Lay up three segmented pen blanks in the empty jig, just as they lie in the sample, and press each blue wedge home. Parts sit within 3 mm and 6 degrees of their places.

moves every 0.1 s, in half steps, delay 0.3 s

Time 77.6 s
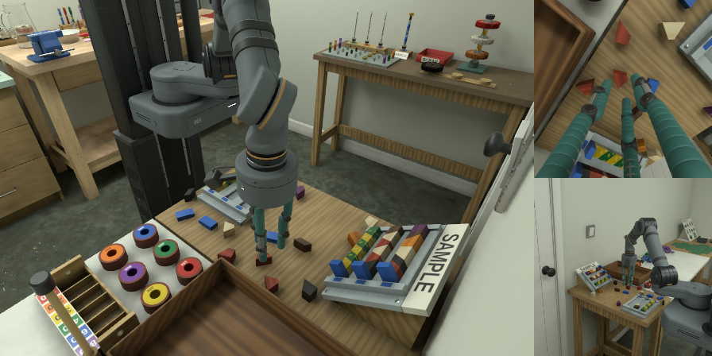C536 R498617358500600502436498577038e486512406

R502516501
R502528501
R502530501502502501500
R500520500
R500510500
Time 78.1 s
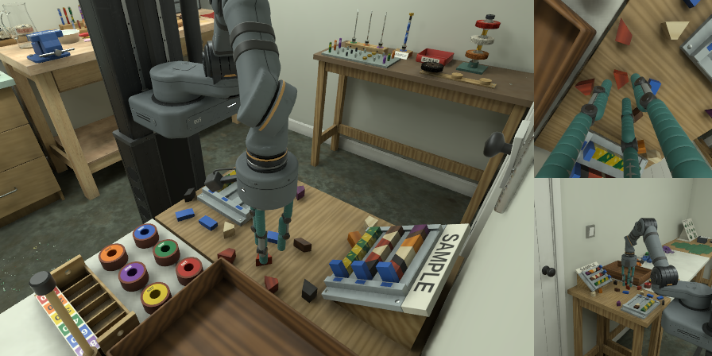C536 R498620358500600501435499576038e486513406

hold
hold
hold
R498500499500500500485
hold
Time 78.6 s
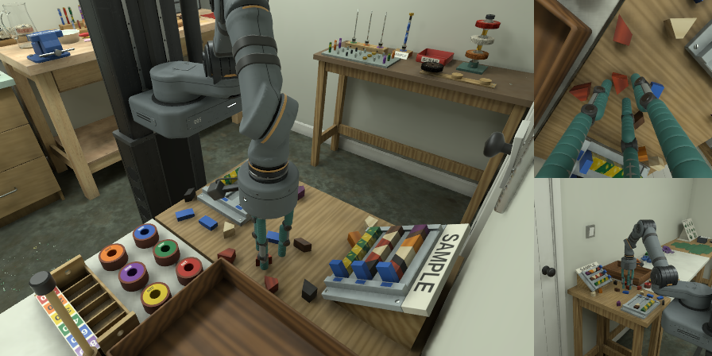C536 R498623358499600502436498576038e487515404

hold
hold
hold
hold
R500498500500500500495
R502486501
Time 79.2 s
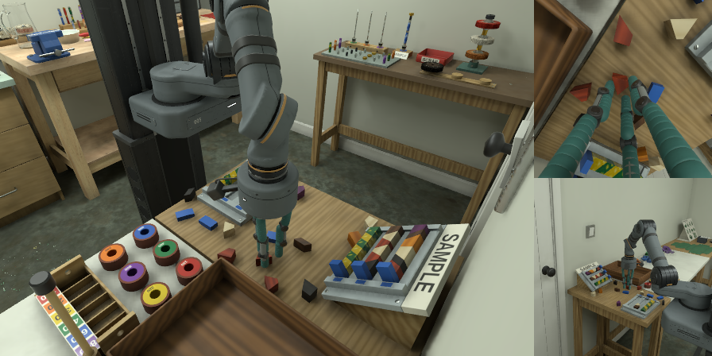C536 R498623358499600502436498576027e487515404

R502472501
R500460500
R499456502500504500500
R497468517500520500500
R494482534500540500500
